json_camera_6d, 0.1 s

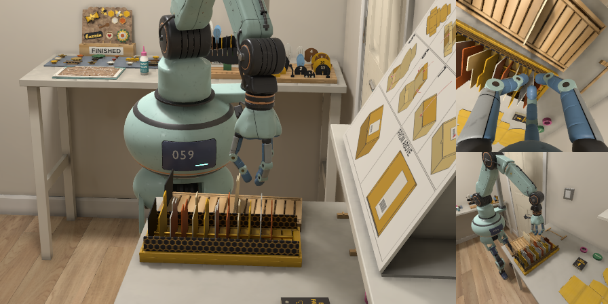R 57 50 1538, -4 95 31, 100 6 -7, 14, tips 0 -15 147, 13 7 147, -13 7 147. Base. Camera 689, 1 -94 -33
{"arm": {"position": [0.057, 0.050, 1.538], "rotation": [0.083, -0.311, 0.947, 0.996, 0.062, -0.067], "gripper": 0.014, "thumb": [0.000, -0.015, 0.147], "index": [0.013, 0.007, 0.147], "middle": [-0.013, 0.007, 0.147]}, "base": [0.000, 0.000, 0.000]}

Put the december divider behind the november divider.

{"arm": {"position": [0.035, 0.035, 1.583], "rotation": [0.100, -0.324, 0.941, 0.993, 0.094, -0.073], "gripper": 0.014, "thumb": [0.000, -0.016, 0.146], "index": [0.013, 0.007, 0.147], "middle": [-0.013, 0.007, 0.147]}, "base": [0.000, 0.000, 0.000]}
